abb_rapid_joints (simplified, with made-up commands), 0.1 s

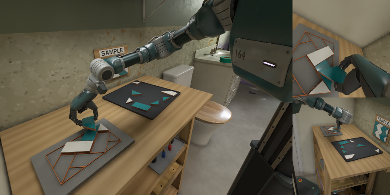R joints 47 52 -66 100 47 -52 24, 557 -177 69, -3 -7 -100, 91 42 -5, 44, tips 15 16 124, 24 75 125, 7 75 125, -10 42 56, -22 42 51. Torso joints 813. Base. Camera 294 263 424, 3 -87 -49, -100 -2 -1
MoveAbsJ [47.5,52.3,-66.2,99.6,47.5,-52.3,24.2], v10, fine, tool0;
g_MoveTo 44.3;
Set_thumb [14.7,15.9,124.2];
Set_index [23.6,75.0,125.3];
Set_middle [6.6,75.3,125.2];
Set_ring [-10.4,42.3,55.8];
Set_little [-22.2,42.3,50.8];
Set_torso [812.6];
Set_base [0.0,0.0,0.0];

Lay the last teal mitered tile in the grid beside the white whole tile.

MoveAbsJ [48.7,43.5,-67.1,99.2,37.9,-61.0,38.6], v400, fine, tool0;
g_MoveTo 29.3;
Set_thumb [15.3,28.3,122.5];
Set_index [23.5,68.2,123.7];
Set_middle [6.5,69.3,124.0];
Set_ring [-10.7,42.5,55.6];
Set_little [-21.8,42.3,50.6];
Set_base [-0.1,0.0,0.0];
